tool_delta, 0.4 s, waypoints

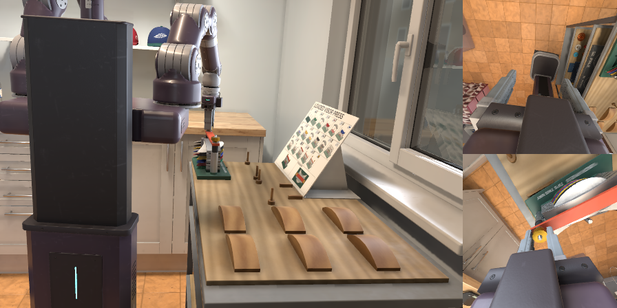R -70 291 1640, 0 100 0, -16 0 -99, 29. L -456 165 1487, 0 100 0, 100 0 -1, 94. Base. Camera 455, 1 24 97, 100 -6 0

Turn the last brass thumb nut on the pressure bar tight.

R501500501500500612471 L500500500500500500500 B500500500
